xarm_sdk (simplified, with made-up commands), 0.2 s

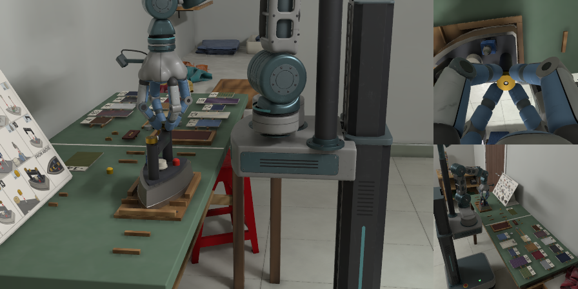R 299 268 154, 0 0 -100, -78 -62 0, 19, tips 0 -19 157, 20 0 157, 0 19 157, -19 0 157. Base. Camera -12 1470 493, 15 -94 -31, -99 -15 -2
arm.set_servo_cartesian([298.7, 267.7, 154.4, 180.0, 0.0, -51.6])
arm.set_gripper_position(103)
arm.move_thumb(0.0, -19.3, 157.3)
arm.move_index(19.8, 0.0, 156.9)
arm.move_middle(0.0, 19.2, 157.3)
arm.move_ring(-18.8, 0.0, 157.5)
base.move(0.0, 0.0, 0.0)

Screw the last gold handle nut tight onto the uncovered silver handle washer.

arm.set_servo_cartesian([298.7, 267.8, 155.1, 180.0, 0.0, -51.4])
arm.set_gripper_position(113)
arm.move_thumb(0.0, -21.4, 157.4)
arm.move_index(22.0, 0.0, 157.1)
arm.move_middle(0.0, 21.4, 157.5)
arm.move_ring(-21.0, 0.0, 157.6)
base.move(0.0, 0.1, 0.0)
